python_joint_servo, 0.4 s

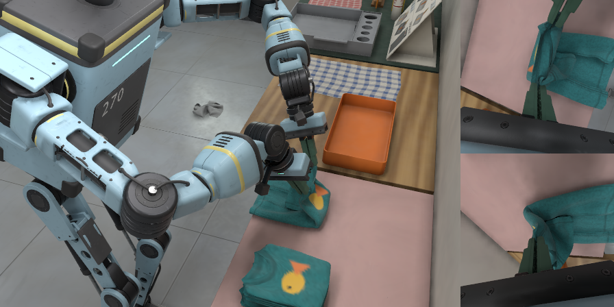R joints 86 18 -80 90 -128 64 -13, 561 22 909, 40 35 -85, -92 15 -37, 3. L joints 110 39 -113 100 71 -44 -18, 558 142 907, 37 -28 -88, -93 -8 -37, 3. Torso joints 468. Base. Camera 713 -903 1703, -28 75 -60, 94 35 0
right.servo_j([1.493, 0.317, -1.397, 1.566, -2.232, 1.122, -0.223])
right.gripper.move(0.003)
left.servo_j([1.928, 0.673, -1.972, 1.748, 1.245, -0.764, -0.307])
left.gripper.move(0.003)
torso.move(0.468)
base.move(0.000, 0.000, 0.000)

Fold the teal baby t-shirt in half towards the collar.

right.servo_j([1.493, 0.321, -1.398, 1.581, -2.239, 1.127, -0.214])
right.gripper.move(0.002)
left.servo_j([1.931, 0.679, -1.972, 1.763, 1.234, -0.767, -0.295])
left.gripper.move(0.000)
base.move(-0.005, 0.000, 0.000)
